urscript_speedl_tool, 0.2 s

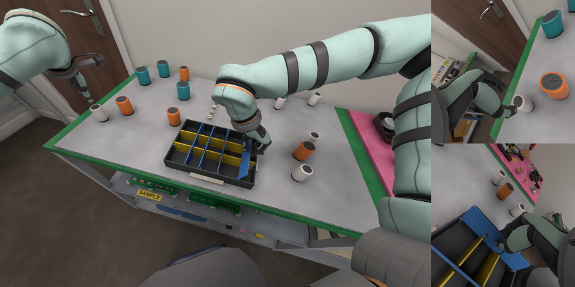R 123 334 237, -12 99 3, 97 13 -20, 0, tips 13 34 103, 18 43 105, 3 43 105. L -379 300 390, 0 100 0, 71 0 -70, 42, tips 12 -12 104, 18 -67 105, 4 -67 105. Base. Head -17 38. Camera 413, 6 79 60, 100 -8 0

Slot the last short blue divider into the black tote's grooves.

speedl(in_tool([0.001, -0.019, 0.021, -0.64, -0.02, 0.00]), a=5) # right
rq_move(255) # right
set_thumb([0.000, 0.000, 0.000]) # right
set_index([0.000, 0.000, 0.000]) # right
set_middle([0.000, 0.000, 0.000]) # right
speedl(in_tool([0.002, 0.002, -0.001, 0.00, 0.00, 0.00]), a=5) # left
rq_move(122) # left
set_thumb([0.000, 0.000, 0.000]) # left
set_index([0.000, 0.000, 0.000]) # left
set_middle([0.000, 0.000, 0.000]) # left
set_base([0.000, 0.000, 0.00])
set_head([0.00, 0.00])
